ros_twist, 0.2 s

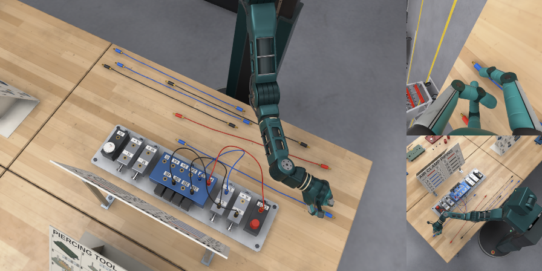R 490 501 56, -2 62 -79, 3 -79 -62, 30, tips 0 29 106, 17 10 153, -17 10 152. Base. Camera 975 245 1233, -40 -19 -90, -46 89 2

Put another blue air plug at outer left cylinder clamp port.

twist: {linear: {x: 0.003, y: -0.003, z: -0.039}, angular: {x: 0.00, y: 0.00, z: 0.00}}
gripper: {position: 0.030}
thumb: {thumb_x: 0.000, thumb_y: 0.000, thumb_z: 0.000}
index: {index_x: 0.000, index_y: 0.000, index_z: 0.000}
middle: {middle_x: 0.000, middle_y: 0.000, middle_z: 0.000}
cmd_vel: {linear: {x: 0.000, y: 0.000}, angular: {z: 0.00}}
